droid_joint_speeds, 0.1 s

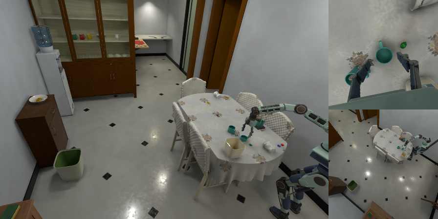R joints -21 67 30 52 -30 67 147, 582 372 865, 0 0 -100, -98 17 0, 94. Torso joints 366. Base. Camera -237 1845 2031, 73 -41 -55, -45 -89 6

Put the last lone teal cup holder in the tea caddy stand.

[-0.02, 0.07, -0.02, -0.05, 0.00, -0.03, -0.01, 0.32, 0.000, 0.000, 0.000, 0.00]
